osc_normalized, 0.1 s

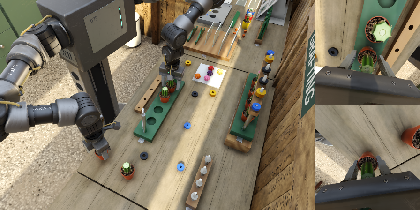R 390 -358 45, 0 0 -100, 97 -23 0, 51. L 405 101 59, 0 0 -100, -96 -27 0, 64. Camera 818 -540 847, -38 49 -78, 79 61 0

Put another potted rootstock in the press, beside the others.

[-0.016, 0.080, 0.057, 0.000, 0.000, 0.000, 0.14, 0.011, 0.012, 0.114, 0.000, 0.000, 0.020, -0.17]
